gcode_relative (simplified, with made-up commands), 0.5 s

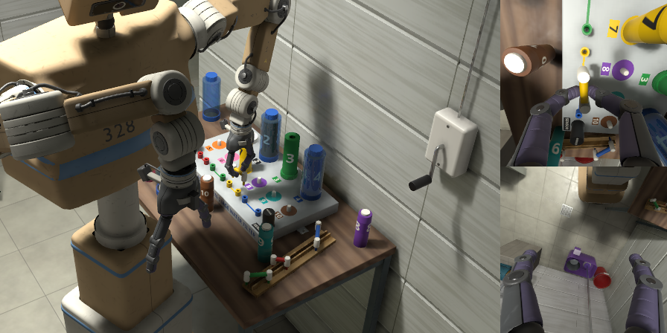R 367 -181 505, 0 0 -100, 0 100 0, 126, tips 0 -74 146, 0 74 147. L 29 441 124, -1 0 -100, 19 98 0, 5, tips 0 12 145, 0 -10 146. Base. Camera 1010 -875 1410, -46 64 -61, 79 61 4

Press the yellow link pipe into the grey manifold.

T1 G91 G1 X0.3 Y-0.1 Z-0.2
T2 G91 G1 X-16.2 Y5.3 Z-13.5 A0.0 B-0.3 C-6.3 S0.0
